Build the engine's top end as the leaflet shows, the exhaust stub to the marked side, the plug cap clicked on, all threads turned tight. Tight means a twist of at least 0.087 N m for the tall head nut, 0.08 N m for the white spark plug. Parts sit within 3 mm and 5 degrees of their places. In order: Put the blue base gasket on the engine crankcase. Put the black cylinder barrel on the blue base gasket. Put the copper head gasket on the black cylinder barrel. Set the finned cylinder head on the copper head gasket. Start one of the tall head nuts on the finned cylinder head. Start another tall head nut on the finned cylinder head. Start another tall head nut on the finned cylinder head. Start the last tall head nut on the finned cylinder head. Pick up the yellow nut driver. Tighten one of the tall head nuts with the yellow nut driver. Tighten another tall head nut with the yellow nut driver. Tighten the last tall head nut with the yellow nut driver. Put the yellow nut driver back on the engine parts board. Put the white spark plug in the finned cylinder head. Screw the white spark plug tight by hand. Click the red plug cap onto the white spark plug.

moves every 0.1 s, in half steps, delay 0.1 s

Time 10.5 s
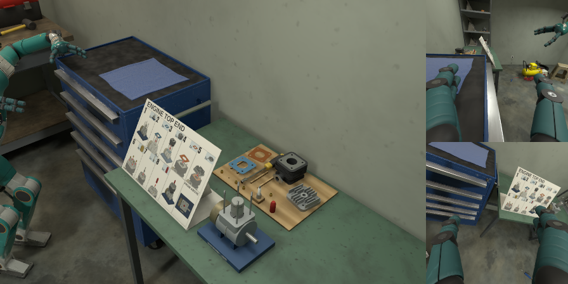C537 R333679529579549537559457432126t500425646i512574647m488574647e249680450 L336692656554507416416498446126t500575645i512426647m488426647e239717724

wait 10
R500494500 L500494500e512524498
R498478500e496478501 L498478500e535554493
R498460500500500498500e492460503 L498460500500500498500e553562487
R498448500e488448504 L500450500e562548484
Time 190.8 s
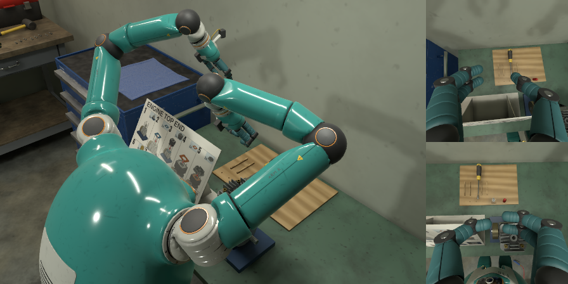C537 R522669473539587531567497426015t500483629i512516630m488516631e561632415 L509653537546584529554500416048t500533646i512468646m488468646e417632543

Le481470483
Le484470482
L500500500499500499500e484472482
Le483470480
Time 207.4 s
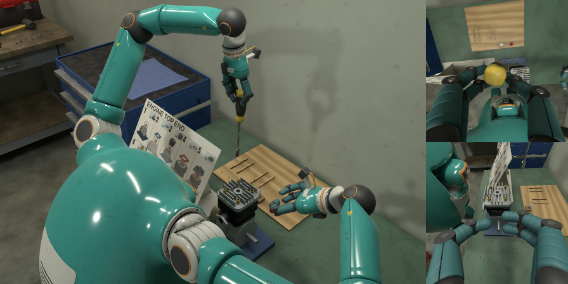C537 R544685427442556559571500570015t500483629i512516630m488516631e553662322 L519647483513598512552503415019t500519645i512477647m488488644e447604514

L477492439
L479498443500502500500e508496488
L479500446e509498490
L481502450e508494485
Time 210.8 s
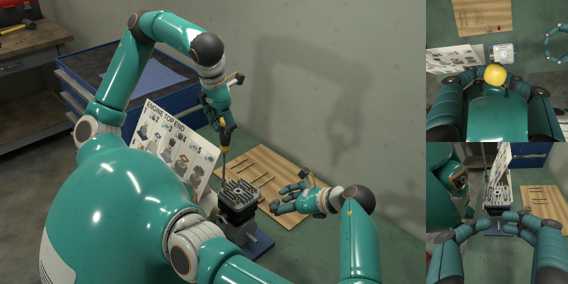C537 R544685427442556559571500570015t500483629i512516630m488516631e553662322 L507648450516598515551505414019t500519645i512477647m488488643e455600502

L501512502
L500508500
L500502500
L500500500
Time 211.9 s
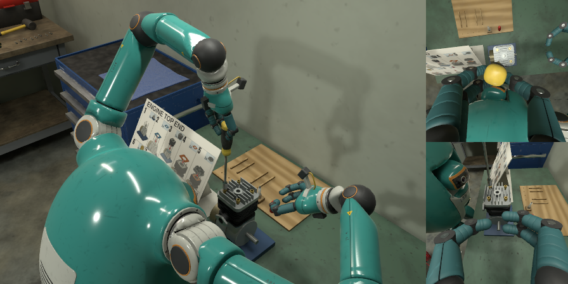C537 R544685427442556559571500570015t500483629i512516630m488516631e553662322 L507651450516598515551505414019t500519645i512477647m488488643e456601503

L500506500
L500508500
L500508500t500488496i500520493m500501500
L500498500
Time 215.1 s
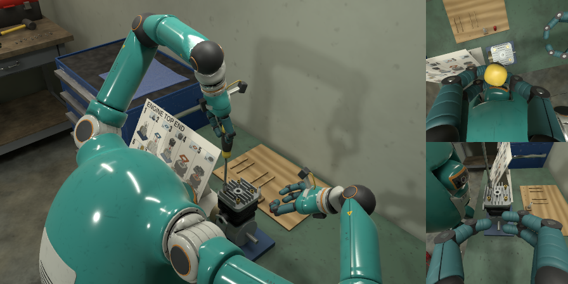C537 R544686427442556559571500570015t500483629i512516630m488516631e553662322 L507652449518597513538505408019t500519645i512477647m488488644e457603505

L499502502500518500500
L499502502500518500500
L499500502500518500500
L500502500502518501500
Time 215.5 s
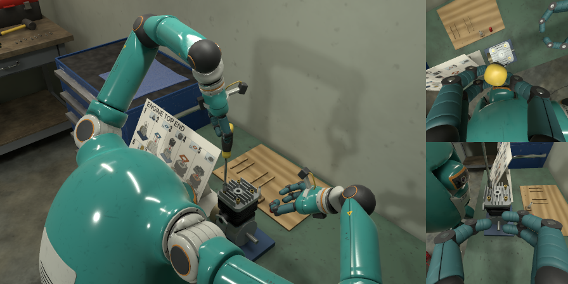C537 R544685427442556559571500570015t500483629i512516630m488516631e553662322 L507652449520597510525505403019t500519645i512477647m488488644e457604507

L500502500502520501500
L499500502499520502500
L499502502499518502500
L499502502500514500500
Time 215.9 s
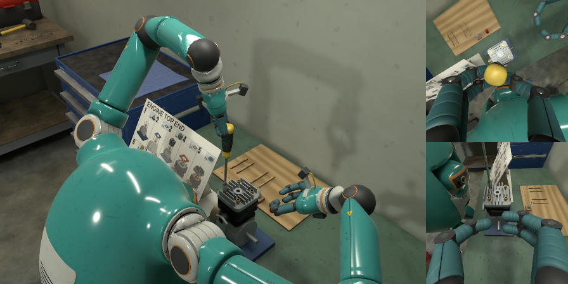C537 R544685427442556559571500570015t500483629i512516630m488516631e553662322 L507652449521597508513506401019t500519645i512477647m488488644e458606509

hold
hold
hold
L500502500500504500500
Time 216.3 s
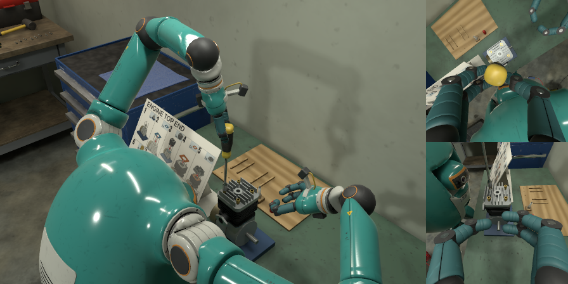C537 R544685427442556559571500570015t500483629i512516630m488516631e553662322 L507652450521598506505505400019t500519645i512477647m488488644e458607510

L500502500500512500500
L499502502500516500500
L499502502500518500500
L499504502500518500500
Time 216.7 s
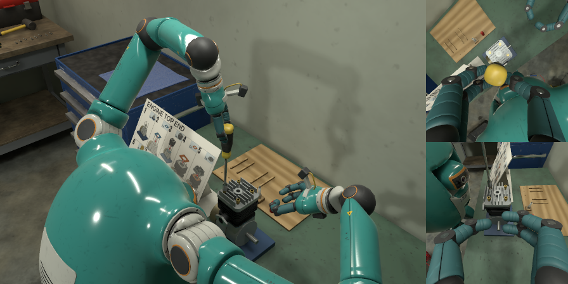C537 R544685427442556559571500570015t500483629i512516630m488516631e553662322 L507652449522597505498505400019t500519645i512477647m488488644e458608511

L499504502500518500500
L499500502500518500500
L499498502500520500500
L500502500502520501500
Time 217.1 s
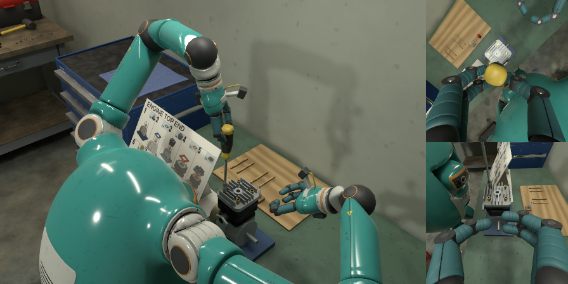C537 R544685427442556559571500570015t500483629i512516630m488516631e553662322 L507652450522597501482505402019t500519645i512477647m488488644e459610514

L500504500502518501500
L502504501500518500500
L501504502500518500500
L499502502500514500500
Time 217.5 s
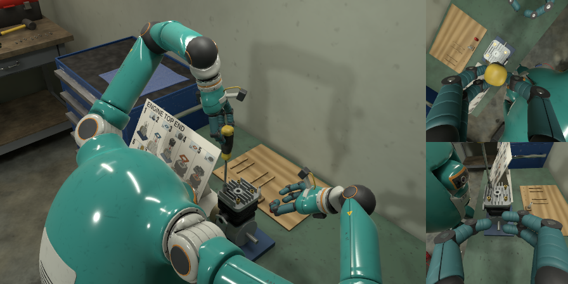C537 R544685427442556559571500570015t500483629i512516630m488516631e553662322 L507653450522597498469505405019t500519645i512477647m488488644e460612515

hold
hold
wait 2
L499502502
L499502504
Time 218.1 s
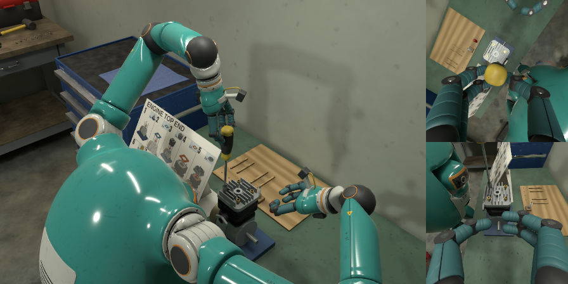C537 R544685427442556559571500570015t500483629i512516630m488516631e553662322 L507653450522597497464505407019t500519645i512477647m488488644e460614516

L500504506
L498504506
L498504506
L499504504
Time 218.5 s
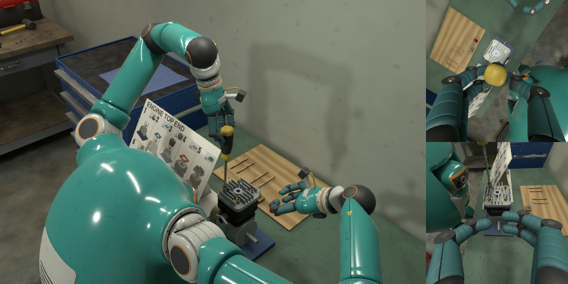C537 R544685427442556559571500570015t500483629i512516630m488516631e553662322 L507654451522597497464505407019t500519645i512477647m488488644e460614517

L499504502
L499506502
L499506502
L500500500
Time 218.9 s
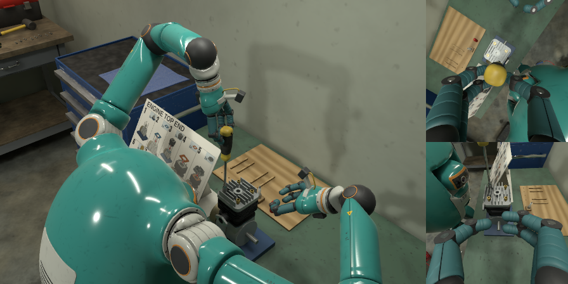C537 R544685427442556559571500570015t500483629i512516630m488516631e553662322 L506655451522597497464505407019t500519645i512477647m488488644e459615518

hold
L502500501
hold
hold
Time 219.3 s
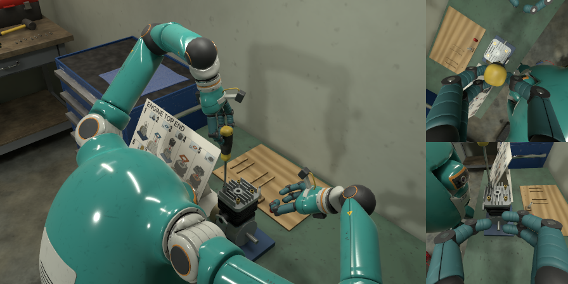C537 R544686427442556559571500570015t500483629i512516630m488516631e553662322 L506655452522597497464505407019t500519645i512477647m488488644e459615518

hold
Lt500490497i500518494
Lt500496499i500508498
Lt500501500i500499500m500499500
Lt500502500i500498500m500498500
Lt500503500i500497500m500496500
Lt500504500i500497500m500495501
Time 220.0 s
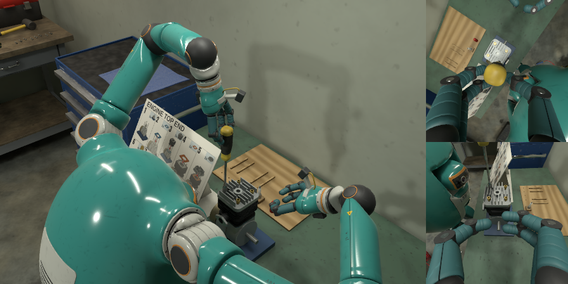C537 R544685427442556559571500570015t500483629i512516630m488516631e553662322 L506655452522597497464505407023t500521646i512475647m488487644e459615518

Lt500509500i500493500m500488502
Lt500507500i500496499m500488502
Li500499499m500490502
Lm500494501
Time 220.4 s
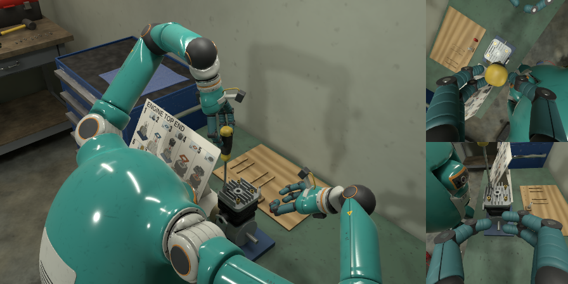C537 R544685427442556559571500570015t500483629i512516630m488516631e553662322 L506655452522597497464506407039t500529646i512470647m488476646e459615518

hold
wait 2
L502502501501500504500m500499500
L504504499501500511500
L507508498503500520500
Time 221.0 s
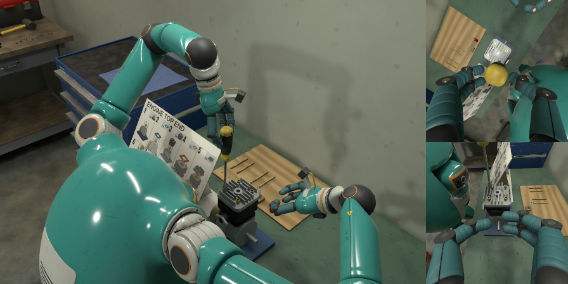C537 R544685427442556559571500570015t500483629i512516630m488516631e553662322 L506655452521598498464505407042t500530646i512470647m488472646e460615518

L509514497503500526500
L509524497503500526500
L509532498503500520500t500496500i500504500m500503500
L504536499501500511500t500497499i500502500m500501500
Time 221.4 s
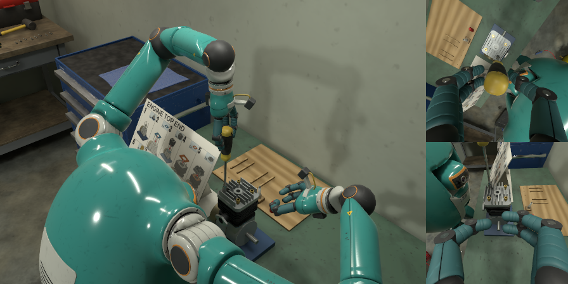C537 R544686427442556559571500570015t500483629i512516630m488516631e553662322 L508658451505600499464501407042t500530646i512470647m488471646e466617514

L502534499t500492498i500506499m500505499
L500526500t500498500i500501500m500501500
L500518500t500494499i500505499m500505499
Lt500502501i500501501m500501501
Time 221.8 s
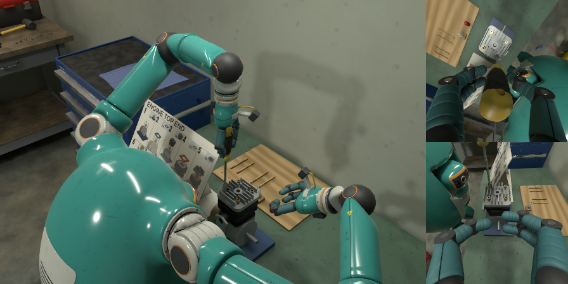C537 R544685427442556559571500570015t500483629i512516630m488516631e553662322 L508665451500600500464500407032t500524645i512475646m488474646e469620514

hold
hold
L498500499500454500500t500501500e485480495
L498500499498408499500m500501500
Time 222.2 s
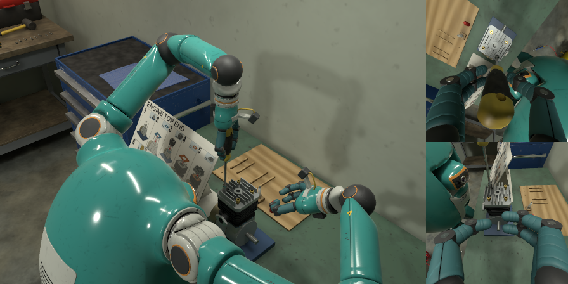C537 R544685427442556559571500570015t500483629i512516630m488516631e553662322 L508666451500600500464500407033t500525645i512476647m488475647e470620514

L498498499499388498500
L498498499498388499500e472460483
L498498499498388499500
L498498499498388499500
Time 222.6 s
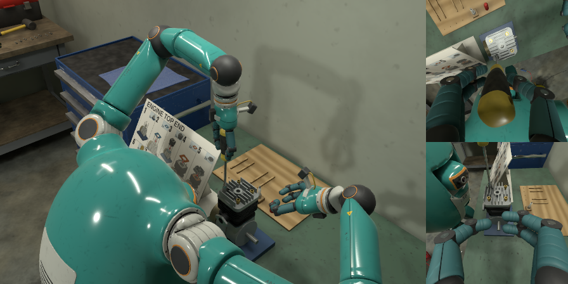C537 R544685427442556559571500570015t500483629i512516630m488516631e553662322 L508666451500600500536500407033t500525645i512476647m488476647e464613512

L499500498500388500500e471464477
L501500498500386500500
L501498498499386498500e484482489
L501498498499388498500e496496499
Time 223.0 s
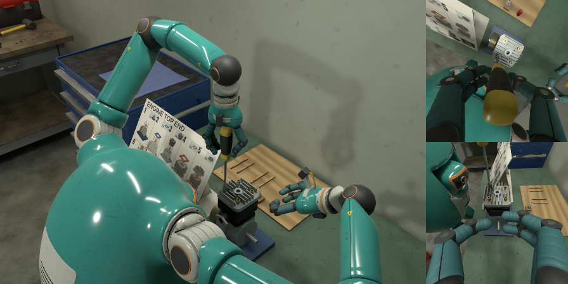C537 R544686427442556559571500570015t500483629i512516630m488516631e553662322 L508666451500600500589500455033t500525645i512476647m488476647e458605507

L500500500498388499500e502500501
L501502498498388499500e501498498
L501500498498388499500e499496496
L501502498498388499500t500496500i500505500m500504500e501500498
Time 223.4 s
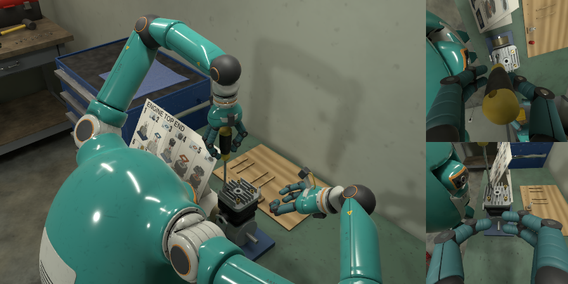C537 R544685427442556559571500570015t500483629i512516630m488516631e553661322 L508666450500600500589500545033t500525645i512476647m488476647e457604507

L502500499498386499500i500506500m500505500e502502499
L502498499498386499500t500495500i500506499m500505500e496494493
L502498501498388499500t500495500i500505499m500505500
L500498500498396499500t500495500i500504500m500504500
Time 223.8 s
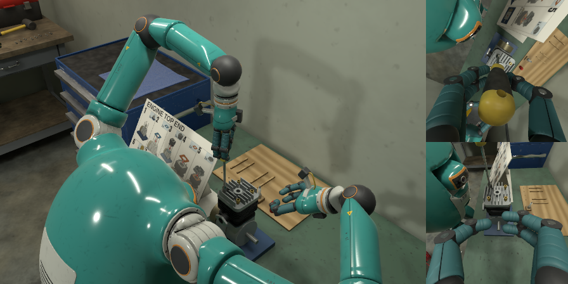C537 R544686427442556559571500570015t500483629i512516630m488516631e553662322 L508666450500600500526500596024t500522645i512481647m488480647e457604506

L500500500500434500500t500496499i500504499m500503499
L500500500500484500500t500488495i500511496m500508497
L500500500500542500500t500481491i500517493m500513494
L498500499500588500500t500484493i500516494m500510496
